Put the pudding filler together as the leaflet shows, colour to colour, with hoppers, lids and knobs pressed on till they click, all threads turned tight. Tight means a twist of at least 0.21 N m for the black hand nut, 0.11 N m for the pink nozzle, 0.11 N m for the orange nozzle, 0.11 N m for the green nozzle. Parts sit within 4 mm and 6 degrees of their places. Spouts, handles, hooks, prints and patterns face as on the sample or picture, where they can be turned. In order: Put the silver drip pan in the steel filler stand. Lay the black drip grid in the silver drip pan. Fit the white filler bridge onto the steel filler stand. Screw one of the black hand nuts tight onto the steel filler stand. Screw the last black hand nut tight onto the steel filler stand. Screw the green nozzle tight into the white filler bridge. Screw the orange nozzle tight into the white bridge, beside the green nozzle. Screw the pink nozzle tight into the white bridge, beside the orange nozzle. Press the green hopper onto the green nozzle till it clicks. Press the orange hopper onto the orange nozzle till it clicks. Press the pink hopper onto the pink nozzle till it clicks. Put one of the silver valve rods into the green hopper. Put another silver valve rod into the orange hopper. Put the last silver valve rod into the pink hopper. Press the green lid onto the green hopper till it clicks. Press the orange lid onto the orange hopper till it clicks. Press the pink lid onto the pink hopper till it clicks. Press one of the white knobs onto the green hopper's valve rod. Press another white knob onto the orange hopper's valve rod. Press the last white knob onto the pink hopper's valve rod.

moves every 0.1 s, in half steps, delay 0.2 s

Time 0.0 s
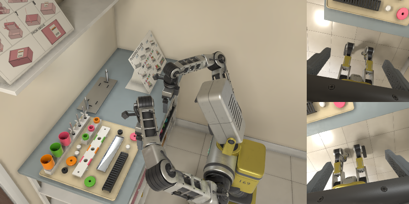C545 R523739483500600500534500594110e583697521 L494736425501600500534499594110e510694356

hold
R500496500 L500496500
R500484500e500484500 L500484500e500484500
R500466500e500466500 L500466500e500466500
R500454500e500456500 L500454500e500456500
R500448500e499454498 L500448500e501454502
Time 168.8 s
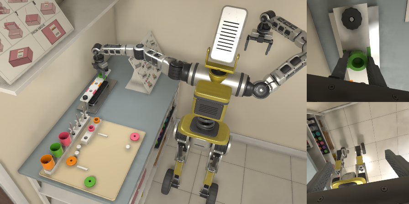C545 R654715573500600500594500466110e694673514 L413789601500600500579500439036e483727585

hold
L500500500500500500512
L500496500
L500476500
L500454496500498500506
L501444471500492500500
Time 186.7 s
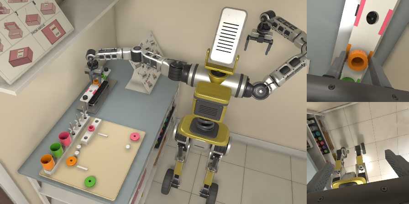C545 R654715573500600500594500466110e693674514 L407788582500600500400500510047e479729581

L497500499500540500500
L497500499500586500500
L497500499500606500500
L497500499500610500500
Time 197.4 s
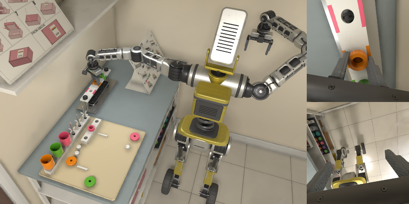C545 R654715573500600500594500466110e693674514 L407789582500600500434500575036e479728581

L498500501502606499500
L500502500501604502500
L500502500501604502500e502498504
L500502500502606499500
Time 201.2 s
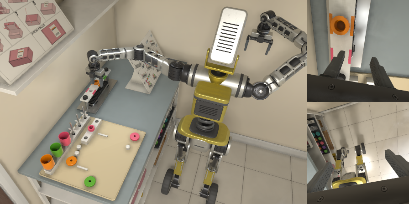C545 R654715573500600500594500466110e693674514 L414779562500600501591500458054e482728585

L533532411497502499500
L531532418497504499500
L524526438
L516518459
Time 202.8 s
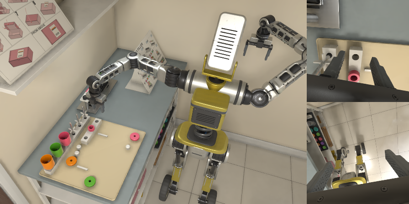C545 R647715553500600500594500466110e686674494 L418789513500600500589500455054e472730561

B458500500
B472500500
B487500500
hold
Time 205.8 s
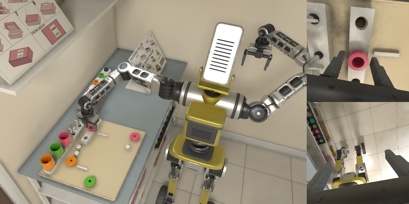C545 R641715535500600500594500466110e679674476 L411806495500600500589500455054e463731541

hold
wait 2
L500496500
L500476500
L501450502500498500500
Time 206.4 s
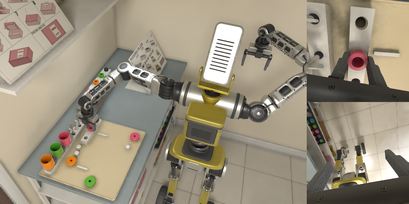C545 R641715535500600500594500466110e679674476 L411805495500600500589500455036e464731541

L499422509500490500500
L497404519500478500500
L494406537500456500500
L492416555502438499500
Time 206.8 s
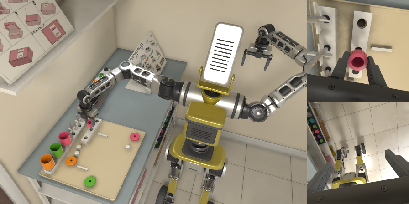C545 R641715535500600500594500466110e679674476 L411790497500600499593500462036e466730544

L490426567502428499500
L488434570500426500500
L486446573500426500500
L488460576502424499500
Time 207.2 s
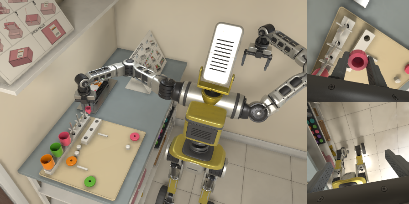C545 R641715535500600500594500466110e679674476 L409773510500600499599500512036e470728548

L488476583502424499500
L486488588500424500500
L484500593500424500500
L485508595501424502500
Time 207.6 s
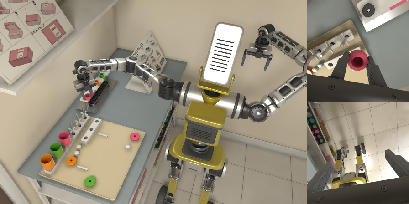C545 R641715535500600500594500466110e679674476 L406767528501600500577500564036e473726551

L486512597501424502500
L484512597501424502500
L484514593500426500500
L485520586500430500500
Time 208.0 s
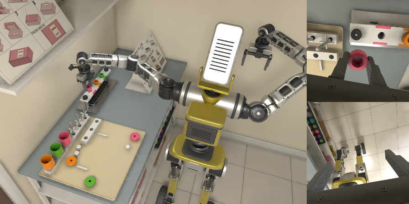C545 R641715535500600500594500466110e679674476 L403768547500600500538500593036e474725552

L489530558503452501500
L494536528503476501500
L497524508
hold
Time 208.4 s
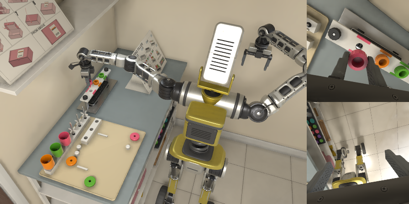C545 R641715535500600500594500466110e679674476 L401774562500600500497500600036e472724550

hold
hold
L500502500500492500500
L500506500500484500500
L502508499500474500500
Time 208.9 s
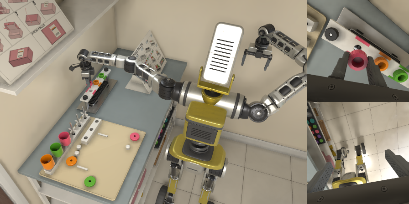C545 R641715535500600500594500466110e679674476 L401776563500600500495500600036e472726550

L502510499500468500500
L500510500500466500500
L499510498500466500500
L499512498500470500500
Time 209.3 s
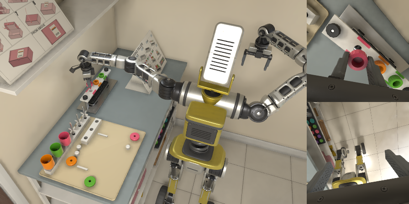C545 R641715535500600500594500466110e679674476 L401778563500600500474500596036e472727550

L502514499500474500500
L502522499500484500500
L500530500
L498530501
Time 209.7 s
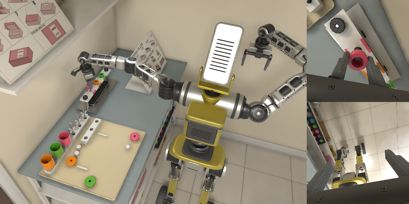C545 R641715535500600500594500466110e679674476 L401781562500600500454500589036e472728550

L500524500
L500514500
hold
hold
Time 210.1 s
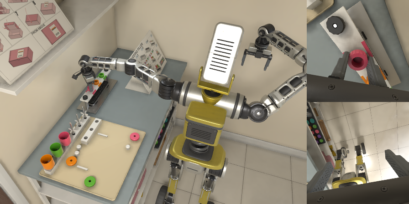C545 R640715535500600500594500466110e679674476 L401786562500600500453500588036e472730550

hold
L502502499500542500500e499494503
L502502499500586500500
L502502499500602500500
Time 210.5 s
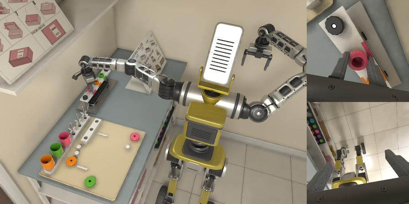C545 R641715535500600500594500466110e679674476 L401787563500600500464500593036e472730550

L502502499500604500500
L502502499500604500500
L502502499500604500500
L502502499500604500500e498502501
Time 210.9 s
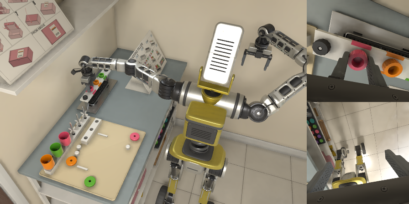C545 R640715535500600500594500466110e679674476 L401787563500600500530500595036e472731550

L501502497500604500500
L501502497500604500500
L501502497500604500500
L501502497500604500500e500502500
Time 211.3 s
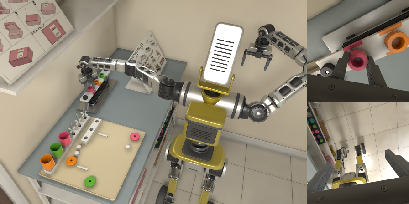C545 R641715535500600500594500466110e679674476 L401787563500600500592500538036e472732550

L501502497498604501500
L499502498498604501500
L499502498500604500500
L499502498500602500500
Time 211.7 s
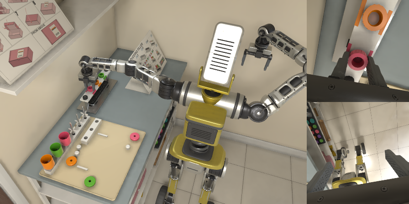C545 R641715535500600500594500466110e679674476 L401787563500600500593500463036e472733549

L499502498498602501500e498502501
L499502498500604500500
L499502498500596500512
L499502498500562500500
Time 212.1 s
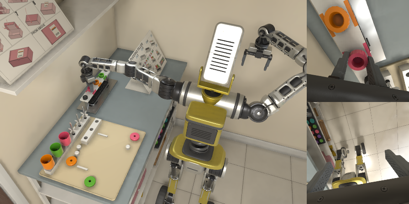C545 R641715535500600500594500466110e679674476 L401787563500600500540500408036e472734549

L499502498500518500500
L500500500500460500500
L500500500500412500500
L500500500500392500500
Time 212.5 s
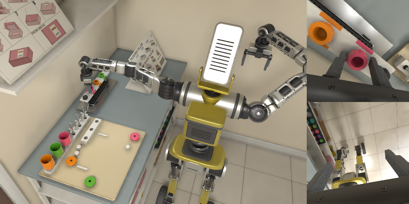C545 R640715535500600500594500466110e679674476 L401787562500600500519500402048e472735549

L500500500500388500500e502490504
L501500502500388500500
L501500502500390500500
L500500500498390501500
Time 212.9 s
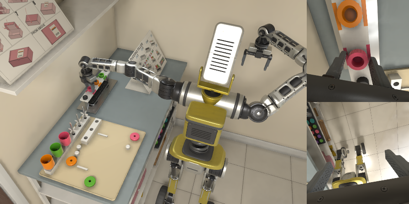C545 R641715535500600500594500466110e679674476 L401787562500600500589500454048e472733549

L500500500500388500500
L500500500500388500500e501490502
L500500500500388500500
L500498500500390500500
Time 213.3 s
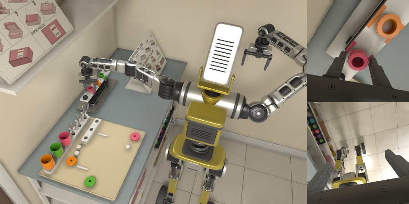C545 R641715535500600500594500466110e679674476 L401787562500600500593500535048e472732550

L500500500500390500500
L500500500500388500500
L500500500500388500500
L500500500500390500500e498490501
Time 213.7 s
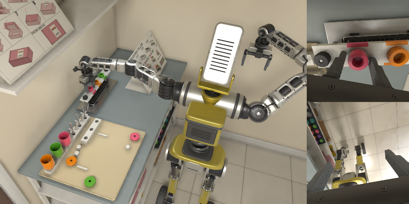C545 R641715535500600500594500466110e679674476 L401787562500600500536500593048e472731550

L500500500500390500500
L500500500500388500500
L500500500500388500500
L500500500500388500500
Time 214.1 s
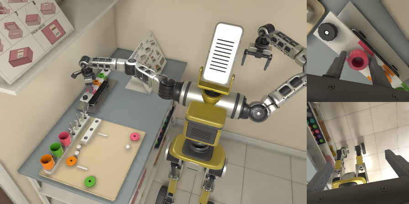C545 R641715535500600500594500466110e679674476 L401787563500600500455500589048e472730550

L500500500500396500460
L500500500500434500460
L500500500500482500460
L499500498500540500500e500496500
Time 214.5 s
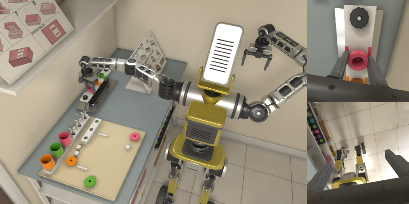C545 R641715535500600500594500466110e679674476 L401787563500600500409500542036e472730550

L499500498500588500500
L500500500500608500500
L500500500500610500500
L500500500500610500500e503498501
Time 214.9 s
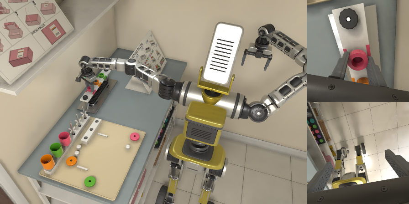C545 R641715535500600500594500466110e679674476 L401787563500600500440500580036e472730550

L500500500500612500500
L500500500500612500500
L499500498500612500500
L500500500500612500500
